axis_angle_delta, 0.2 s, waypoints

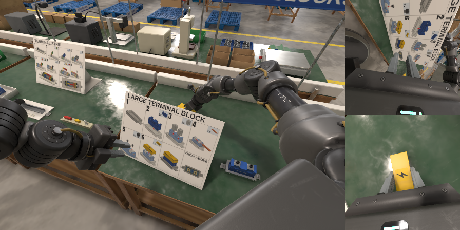R 695 -445 841, 50 17 -85, 32 -95 0, 41. L 431 -37 1082, 14 -63 -77, 17 -75 64, 22. Head -29 46. Camera 121 -39 1511, 61 -33 -72, -48 -88 0

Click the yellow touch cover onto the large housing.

right position: -2.7 -0.8 4.0; rotation: -0.43 -0.80 -0.42 0.3; gripper: 3.1
left position: -0.1 0.0 0.0; rotation: 0.04 -0.01 1.00 0.9
head: 0.1 -0.1
